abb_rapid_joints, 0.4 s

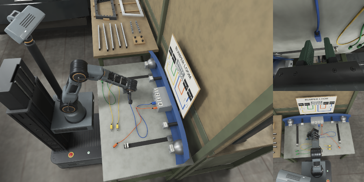R joints -3 19 110 32 59 -115, 463 104 47, -8 45 -89, -99 -16 1, 28. Torso joints 278. Base. Camera 401 -647 1092, 10 57 -81, 99 -13 3
MoveAbsJ [-2.7,18.5,110.4,31.8,59.1,-115.2], vmax, fine, tool0;
g_MoveTo 27.7;
Set_torso [278.2];
Set_base [0.0,0.0,0.0];

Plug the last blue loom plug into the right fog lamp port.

MoveAbsJ [-3.1,21.2,112.2,33.7,54.8,-117.1], vmax, fine, tool0;
